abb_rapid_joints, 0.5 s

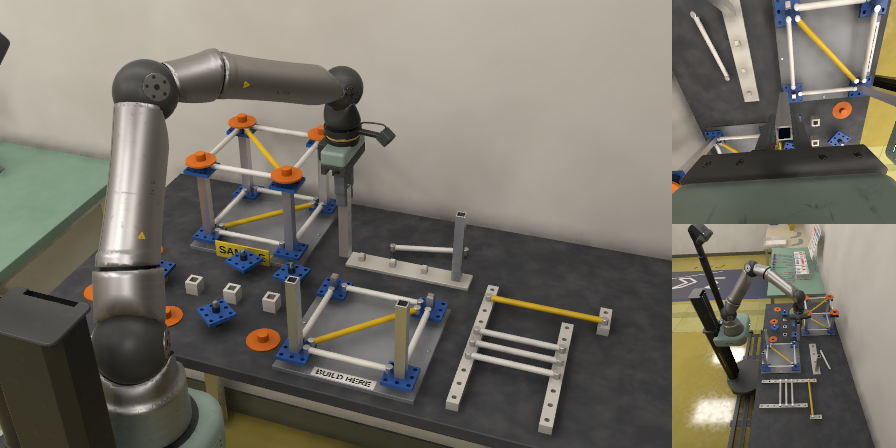R joints -24 33 -58 91 30 72 51, 544 -152 235, 1 -1 -100, -100 1 -1, 20. Torso joints 530. Base. Camera -714 -633 1032, 78 31 -54, 36 -93 -2
MoveAbsJ [-23.6,33.3,-58.4,91.3,29.6,71.6,50.6], vmax, fine, tool0;
g_MoveTo 19.8;
Set_torso [530.2];
Set_base [0.0,0.0,0.0];

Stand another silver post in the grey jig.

MoveAbsJ [-28.4,31.3,-60.6,98.8,29.1,67.2,50.2], vmax, fine, tool0;
g_MoveTo 0.0;
Set_base [-0.1,0.0,0.0];
